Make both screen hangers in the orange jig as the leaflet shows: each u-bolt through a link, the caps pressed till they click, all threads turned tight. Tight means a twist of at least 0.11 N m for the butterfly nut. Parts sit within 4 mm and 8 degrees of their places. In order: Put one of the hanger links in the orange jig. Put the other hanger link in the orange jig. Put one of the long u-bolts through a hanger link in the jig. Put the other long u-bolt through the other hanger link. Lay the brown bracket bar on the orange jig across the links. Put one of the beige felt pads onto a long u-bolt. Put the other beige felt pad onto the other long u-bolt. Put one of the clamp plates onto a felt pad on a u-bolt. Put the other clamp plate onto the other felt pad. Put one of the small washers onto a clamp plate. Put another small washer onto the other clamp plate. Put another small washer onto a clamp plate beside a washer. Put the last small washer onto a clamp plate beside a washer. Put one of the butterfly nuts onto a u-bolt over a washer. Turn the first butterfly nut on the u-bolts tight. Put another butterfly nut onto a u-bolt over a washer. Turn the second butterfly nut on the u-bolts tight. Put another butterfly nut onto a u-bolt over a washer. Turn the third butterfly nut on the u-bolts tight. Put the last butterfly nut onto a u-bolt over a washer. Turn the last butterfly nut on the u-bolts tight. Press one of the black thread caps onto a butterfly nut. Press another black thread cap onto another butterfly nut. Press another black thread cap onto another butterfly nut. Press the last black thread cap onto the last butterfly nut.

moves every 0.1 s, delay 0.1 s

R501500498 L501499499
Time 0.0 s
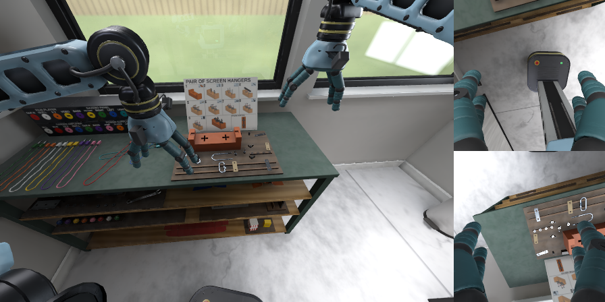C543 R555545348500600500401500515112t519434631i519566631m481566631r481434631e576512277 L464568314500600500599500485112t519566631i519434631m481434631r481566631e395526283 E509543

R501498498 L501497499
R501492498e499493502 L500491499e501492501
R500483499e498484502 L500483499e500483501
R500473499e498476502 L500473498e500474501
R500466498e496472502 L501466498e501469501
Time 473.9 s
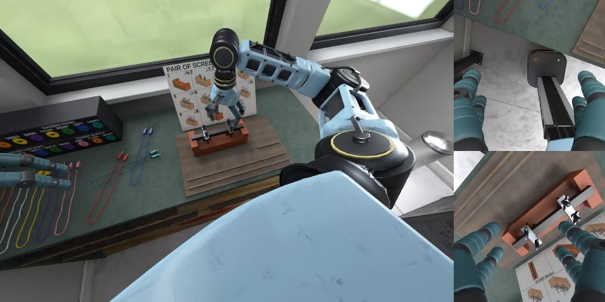C559 R500600347500600500407500538069t518457631i519543631m481543631r481457631e573564334 L415563266500600500580500560112t519566631i519434631m481434631r481566631e389522196 E464558

done
